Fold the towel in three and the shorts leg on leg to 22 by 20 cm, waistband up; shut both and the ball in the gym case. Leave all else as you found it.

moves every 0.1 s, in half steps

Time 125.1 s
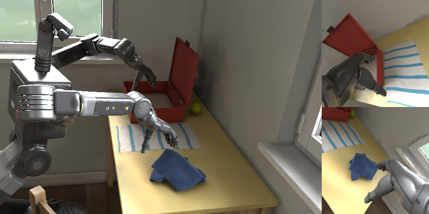C525 R509651499500600500582500558096t515488623i521606624m504606625r487607622l472604602e425589442 L490638605500600500418500442096t515512623i521394624m504394625r487393622l472396602e420603651

R497498501 L497498501
B500501495
B501504483
B503509466
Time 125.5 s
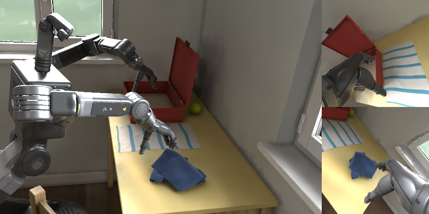C525 R507651495500600500583500555096t515488623i521606624m504606625r487607622l472604602e423589442 L492638602500600500417500445096t515512623i521394624m504394625r487393622l472396602e421603651

B504513451
B505517438
B505518431
B506519427
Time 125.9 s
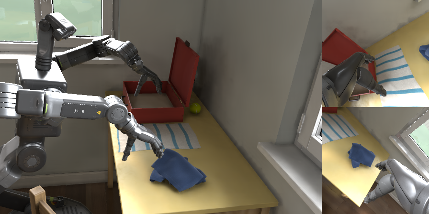C525 R493651481500600500592500540096t515488623i521606624m504606625r487607622l472604602e403588442 L497638589500600500408500460096t515512623i521394624m504394625r487393622l472396602e435603649

R500498500 B506518429
B505517436
B504513448
B503510463
